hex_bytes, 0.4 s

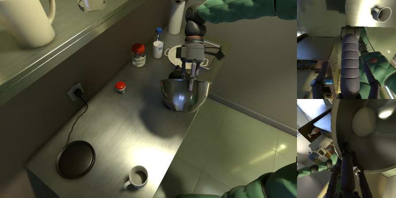R 154 453 378, -5 72 -70, 5 70 71, 22. L -96 428 -106, 0 100 0, 4 0 100, 102. Camera 822, 1 82 58, 100 -1 0

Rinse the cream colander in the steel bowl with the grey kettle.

7F980B7B08578047FCFF1800800800800800800000
